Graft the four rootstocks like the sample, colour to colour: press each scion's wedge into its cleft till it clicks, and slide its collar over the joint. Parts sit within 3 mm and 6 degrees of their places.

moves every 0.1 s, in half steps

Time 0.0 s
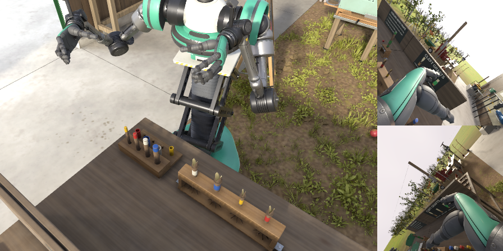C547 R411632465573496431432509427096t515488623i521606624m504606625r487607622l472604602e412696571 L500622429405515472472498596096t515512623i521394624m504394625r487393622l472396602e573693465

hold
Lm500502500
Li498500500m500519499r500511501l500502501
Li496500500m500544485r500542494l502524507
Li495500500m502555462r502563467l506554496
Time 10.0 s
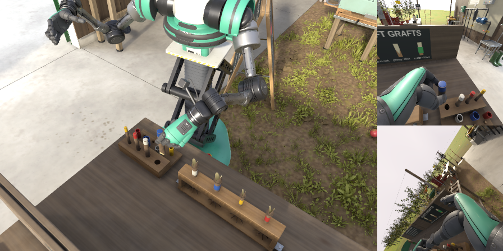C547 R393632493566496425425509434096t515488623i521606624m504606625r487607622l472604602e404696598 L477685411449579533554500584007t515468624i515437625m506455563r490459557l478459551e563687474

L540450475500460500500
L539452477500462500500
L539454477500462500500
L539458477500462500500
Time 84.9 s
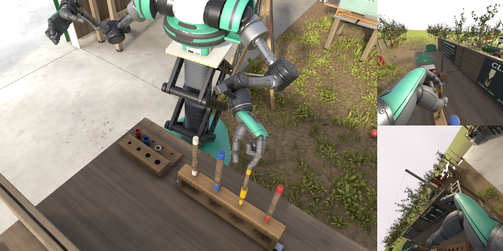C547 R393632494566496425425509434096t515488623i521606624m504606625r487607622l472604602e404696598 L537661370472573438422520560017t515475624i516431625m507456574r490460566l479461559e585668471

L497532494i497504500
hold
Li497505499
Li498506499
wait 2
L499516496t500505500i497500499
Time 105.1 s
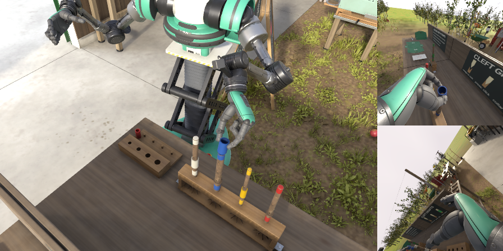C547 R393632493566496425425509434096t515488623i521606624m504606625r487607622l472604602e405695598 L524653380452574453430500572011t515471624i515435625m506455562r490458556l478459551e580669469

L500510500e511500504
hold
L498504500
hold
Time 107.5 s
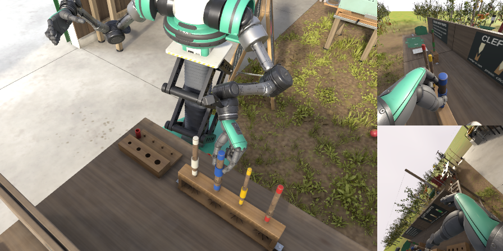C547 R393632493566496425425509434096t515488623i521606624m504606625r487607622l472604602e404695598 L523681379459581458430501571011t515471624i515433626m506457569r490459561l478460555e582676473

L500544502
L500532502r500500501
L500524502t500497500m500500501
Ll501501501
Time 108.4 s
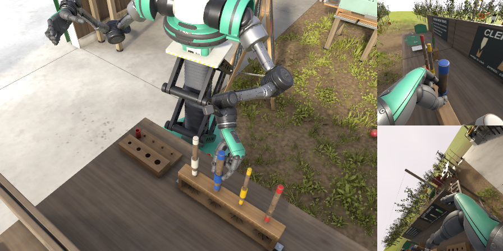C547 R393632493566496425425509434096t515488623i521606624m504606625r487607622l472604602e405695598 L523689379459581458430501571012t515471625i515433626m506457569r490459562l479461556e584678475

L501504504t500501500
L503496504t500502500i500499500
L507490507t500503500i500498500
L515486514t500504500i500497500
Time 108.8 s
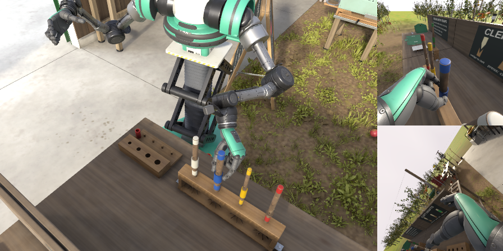C547 R393632493566496425425509434096t515488623i521606624m504606625r487607622l472604602e405695598 L524689380459581458430501571014t515473625i515431626m506457570r490459562l479461556e585678476

L524482522t500509500i500493500m500500502r500500501l500500501
L528478532500502500500i500495499r500500502l500500502
L517478552500504500500t500505499m500500502
L500482571502508500500m500500503r500500502l500500502
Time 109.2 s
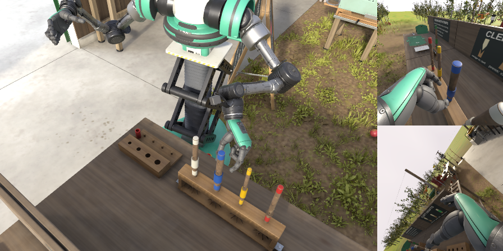C547 R393632493566496425425509434096t515488623i521606624m504606625r487607622l472604602e405695598 L528686386458581458431501572025t515481625i515425625m506457571r490459564l479461558e592676479

L477490585502514500500e540484521
L458498593502516500500r500501501
L443510591502518500500r500501501
L434516585502520500500
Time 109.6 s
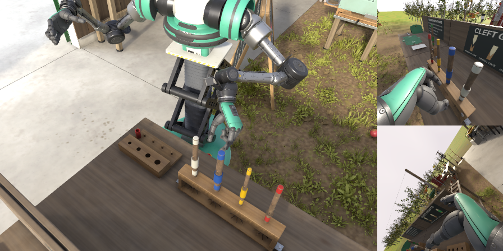C547 R393632494566496425425509434096t515488623i521606624m504606625r487607622l472604602e404696598 L520685406454581464439501579026t515482624i515425625m506457574r490460566l479461559e598674483

L426524576502522500500
L420528567502522500500e475526494
L417532559500522500500
L414534556500524500500
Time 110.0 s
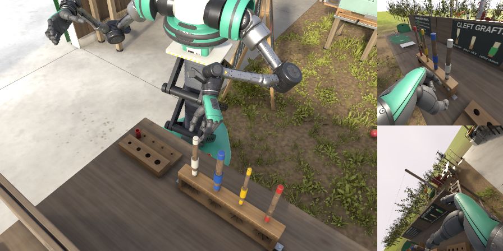C547 R393632493566496425425509434096t515488623i521606624m504606625r487607622l472604602e404696598 L504691421450582471452501588026t515482624i515425625m506457574r490460566l479461559e593680482

L414540552502524500500
L413540550502524500500
L413540550502524502500e453532496
L414540552500522502500e453528498
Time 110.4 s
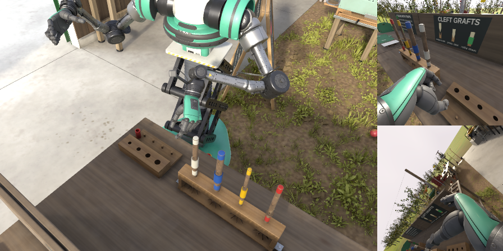C547 R393632493566496425425509434096t515488623i521606624m504606625r487607622l472604602e404696598 L485699432446582482468500595026t515482624i515425625m506457574r490460566l479461559e583688481

L419540557500520500500e451530500
L421538561500520500500e450530505
L424538562502520500500e450530507
L426538562500518500500e451526509
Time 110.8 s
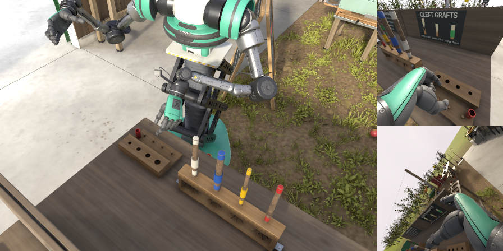C547 R393632493566496425425509434096t515488623i521606624m504606625r487607622l472604602e404696598 L470707443444582489480500598026t515482624i515425625m506457574r490460566l479461559e572694482

L434538552500514500500
L442536539500512502500
L457530522502508502500
L472522511500506500500
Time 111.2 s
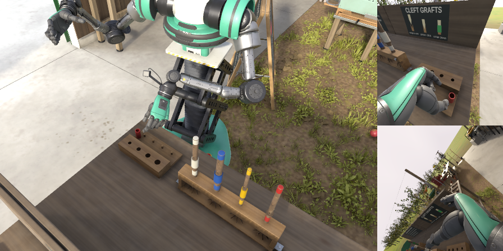C547 R393632494566496425425509434096t515488623i521606624m504606625r487607622l472604602e404696598 L455716454443582495491500600026t515482624i515425625m506457574r490460566l479461559e563699484

L485512505
L492506501
L496502501
L498502500
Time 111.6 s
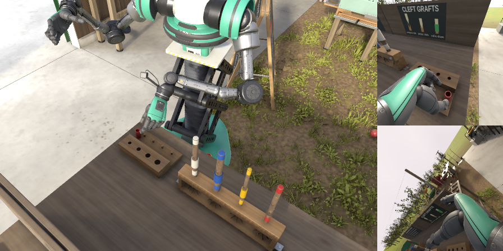C547 R393632493566496425425509434096t515488623i521606624m504606625r487607622l472604602e404696598 L453718454444582496492500600026t515482624i515425625m506457574r490460566l479461559e561699485

hold
hold
hold
L487512498502500500500t500496500i500504500
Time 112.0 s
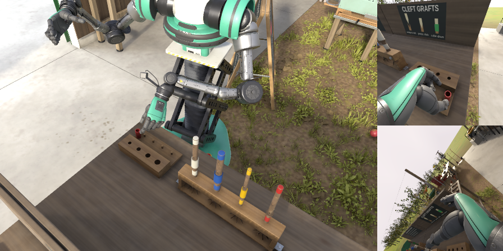C547 R393632493566496425425509434096t515488623i521606624m504606625r487607622l472604602e404696598 L452718454444582496492500600026t515481624i515425625m506457574r490460566l479461559e561700485

L477524498
L477528498t500496500
L486526500t500496500i500503500
L494520501i500503500
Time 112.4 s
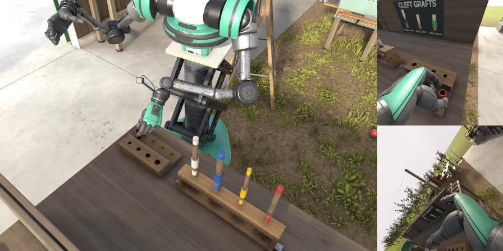C547 R393632493566496425425509434096t515488623i521606624m504606625r487607622l472604602e404696598 L448723454444583496493499600019t515477624i515429625m506457574r490460566l479461559e558701486

L500514500t500497500i500503500
Lt500497500i500503500
L500502500t500496500i500503500
L500500500i500503500e503494493
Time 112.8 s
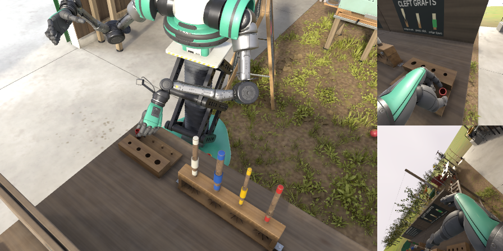C547 R393632493566496425425509434096t515488623i521606624m504606625r487607622l472604602e404696598 L448725454444583496492499600014t515473624i515432625m506457574r490460566l479461559e558702486

Lt500496500i500503500e503494493
Lt500496500i500503500
Li500503500
Lt500497500i500504500
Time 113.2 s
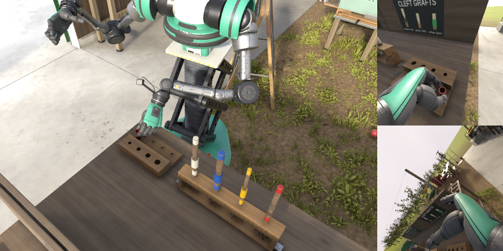C547 R393632493566496425425509434096t515488623i521606624m504606625r487607622l472604602e404696598 L448725454444583496492499600008t515469624i516435625m506457574r490460566l479461559e558701486

Lt499500500i499500500
Lt500495498i500505498m500500499r500500499l500500499
Lt501489497i502510497m500500497r500500497l500500497
Lt501486496i502513496l501500497
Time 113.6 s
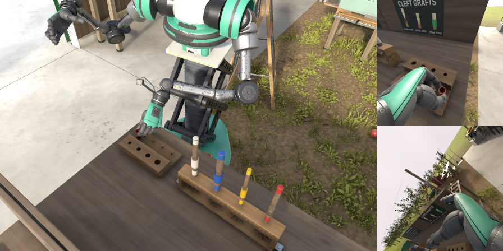C547 R393632493566496425425509434096t515488623i521606624m504606625r487607622l472604602e404696598 L448725454444583496492499600006t515468624i516437625m506457572r491460564l479461557e558701486

Lm500500497r500500497
Lm500500497r500500497l501499498
Lt502488496m500500497l500500498
Lm500500497r500500497l500500498
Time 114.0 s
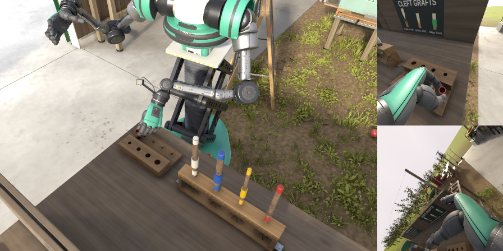C547 R393632493566496425425509434096t515488623i521606624m504606625r487607622l472604602e404696598 L448725454444583496492499600006t515467624i515437625m506457569r491460561l479460555e558701486

L500498500m500500497r500500497l500500498
L500490500
L500480500m500500497r499499498l500499498
L500468500
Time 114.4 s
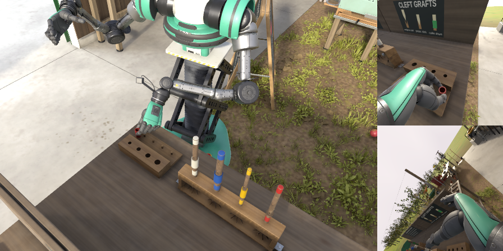C547 R393632493566496425425509434096t515488623i521606624m504606625r487607622l472604602e404696598 L448723454444583496492499600006t515467624i515437625m507457565r490460558l479460552e558700485

L504460497
L521456482500498500500m500499498r500499499l500499499
L540456462500494500500
L560454449498490502500e544478482
